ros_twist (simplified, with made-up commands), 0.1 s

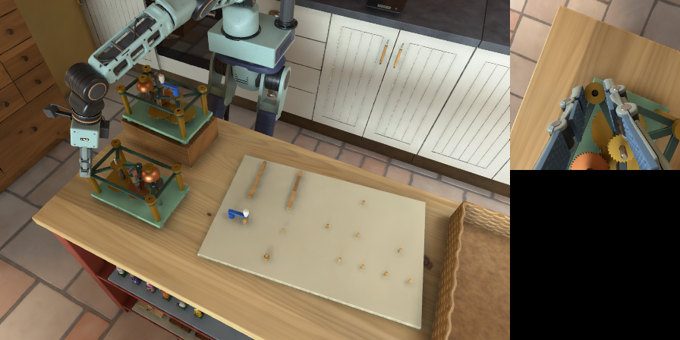R 756 -113 964, 19 -27 -94, -81 -59 0, 25. Base. Camera 1120 558 1703, -58 -26 -77, -42 91 1

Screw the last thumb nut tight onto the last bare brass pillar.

twist: {linear: {x: -0.001, y: 0.004, z: 0.001}, angular: {x: -0.03, y: 0.01, z: -0.66}}
gripper: {position: 0.015}
cmd_vel: {linear: {x: 0.000, y: 0.000}, angular: {z: 0.00}}
